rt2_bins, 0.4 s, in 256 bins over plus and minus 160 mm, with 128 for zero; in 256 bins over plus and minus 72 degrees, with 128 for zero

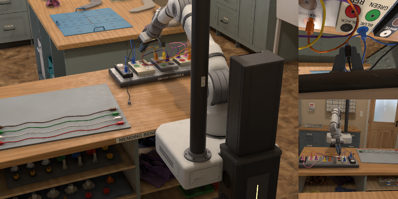R 888 -6 129, 57 23 -79, -36 93 1, 11. Base. Camera -1238 728 937, 85 -30 -44, -35 -94 -2

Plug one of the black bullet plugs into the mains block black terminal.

0 128 129 105 128 128 128 255 128 128 128
